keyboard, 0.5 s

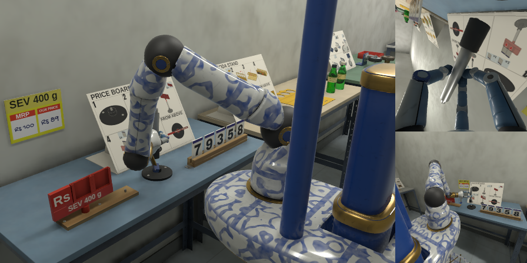R -143 503 1243, 7 10 99, -99 -15 8, 12, tips 0 -26 147, 9 5 143, -3 5 145. Base. Camera 664, 1 37 93, 100 -2 0

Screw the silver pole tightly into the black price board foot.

> d2 f19 i2 l1 x12 thumb 0 1 -2 index 1 0 0
